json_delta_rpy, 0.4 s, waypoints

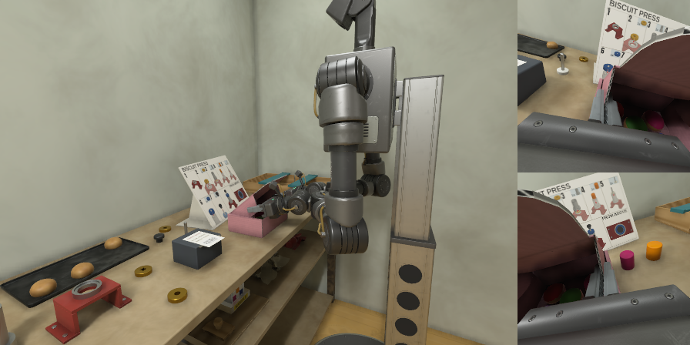R 421 -123 104, 96 -11 -25, -12 -99 -2, 4. L 434 84 106, 97 -1 -25, -1 -100 2, 3. Base. Camera -63 961 440, 46 -87 -18, -89 -46 -3

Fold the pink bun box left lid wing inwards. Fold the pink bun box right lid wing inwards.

{"right": {"position": {"x": -29.3, "y": -3.2, "z": 13.1}, "rotation": {"roll": -1.3, "pitch": 2.4, "yaw": 8.3}, "grip": 0.24}, "left": {"position": {"x": 1.7, "y": 0.2, "z": -3.1}, "rotation": {"roll": 0.9, "pitch": 0.9, "yaw": 0.7}}}
